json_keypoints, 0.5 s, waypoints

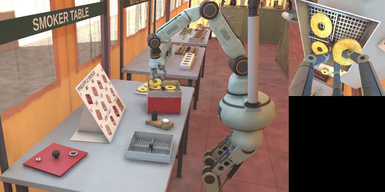R 448 57 194, -11 -20 -97, 99 -4 -11, 26, tips 0 -20 146, 19 11 146, -18 10 146. Base. Camera 149 1821 785, 20 -91 -37, -97 -22 2
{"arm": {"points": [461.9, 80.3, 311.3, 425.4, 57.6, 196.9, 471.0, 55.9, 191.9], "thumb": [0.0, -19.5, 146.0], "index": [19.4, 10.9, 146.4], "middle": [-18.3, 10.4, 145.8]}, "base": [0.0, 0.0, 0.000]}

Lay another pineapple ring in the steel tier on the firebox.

{"arm": {"points": [448.5, 109.4, 304.9, 418.7, 87.3, 189.7, 449.7, 86.0, 186.2], "thumb": [0.0, -17.5, 145.0], "index": [12.4, 7.9, 143.4], "middle": [-13.3, 9.4, 143.8]}, "base": [0.5, -0.4, 0.000]}
